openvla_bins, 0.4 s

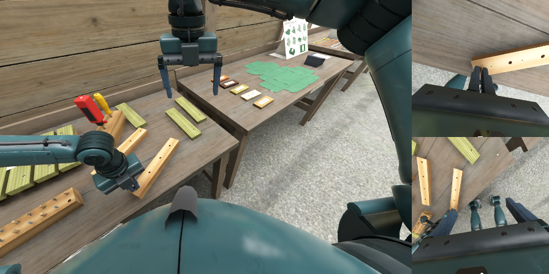R -35 -122 361, 0 68 73, 99 -9 8, 110. L -239 165 456, 0 67 74, 74 -50 46, 6. Base. Camera 499, 0 -68 -73

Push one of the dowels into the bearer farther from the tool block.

128 128 128 128 128 128 255 130 119 119 128 128 127 49 128 128 128
